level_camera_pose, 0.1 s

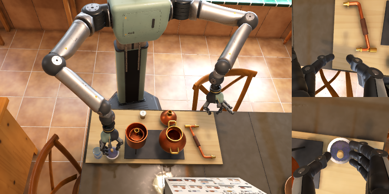R -114 1285 533, 7 95 -32, -98 0 -21, 38, tips 0 -29 144, 23 27 147, 0 27 147, -23 27 147. L 451 1204 735, 16 94 -31, -99 17 1, 25, tips 0 22 145, 23 -99 132, 0 -21 147, -23 -99 132. Base. Camera 2164, 4 82 56, 100 -5 0
R471821383507595468402500479038t500500500i500500500m500500500r500500500 L613801434516594469401517501025t500500500i500500500m500500500r500500500 B500500500

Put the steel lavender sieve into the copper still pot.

R471821383507595468402500479026t500506501i500496501m500492498r500496501 Li500497497r500497497
